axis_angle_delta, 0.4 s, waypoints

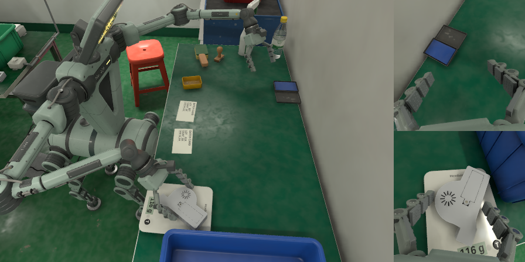R 542 -416 38, 64 -15 -75, -23 -97 0, 107. L 759 292 93, 46 -42 -78, -67 -74 0, 116. Camera 665 -781 812, -13 65 -75, 98 20 0

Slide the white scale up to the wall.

right position: -0.3 0.1 0.6; rotation: -0.14 0.45 0.88 1.1; gripper: 11.6
left position: 0.0 0.0 0.0
